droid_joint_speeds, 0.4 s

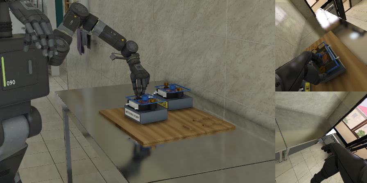R joints 113 42 -66 97 -99 105 -129, 461 -197 452, 0 0 -100, 100 0 0, 96, tips 15 -12 123, 21 106 124, 4 106 125, -13 107 122, -28 104 102. L joints 50 130 -93 98 -17 46 86, 128 615 121, 0 0 -100, -94 35 0, 24, tips 14 -27 125, 23 -66 125, 7 -65 125, -10 -42 58, -23 -42 52. Torso joints 360. Camera 1436 -937 616, -63 74 -23, 77 64 -2

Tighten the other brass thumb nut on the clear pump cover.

[0.00, -0.01, 0.00, 0.00, 0.00, 0.00, 0.01, 0.00, 0.000, 0.000, 0.000, 0.000, 0.000, 0.000, 0.000, 0.000, 0.000, 0.000, 0.000, 0.000, 0.000, 0.000, 0.000, -0.57, 0.28, 0.06, 0.78, 0.67, -1.66, 1.04, 0.70, 0.001, 0.006, 0.000, 0.000, -0.004, 0.000, 0.000, -0.008, 0.000, 0.000, 0.000, 0.005, 0.002, 0.003, 0.005, 0.000]
